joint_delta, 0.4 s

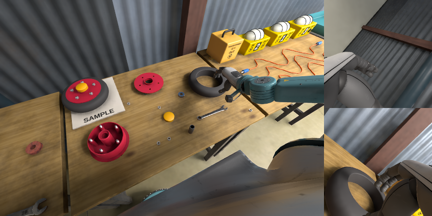R joints 80 97 -110 123 -13 -40 106, 441 -470 95, 41 -10 -91, 88 -22 42, 60, tips 15 10 125, 21 84 126, 4 84 125. L joints 31 98 21 133 34 -80 144, 434 438 631, 100 -9 2, -8 -96 -26, 96, tips 15 12 123, 21 -106 124, 4 -106 125. Torso joints 309. Base. Head -25 54. Camera 134 -31 535, 53 -25 -81, -42 -91 0

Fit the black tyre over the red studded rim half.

R498489494489489491519505t500497500i500502500m500502500 L500500500500500500500500 B500500500
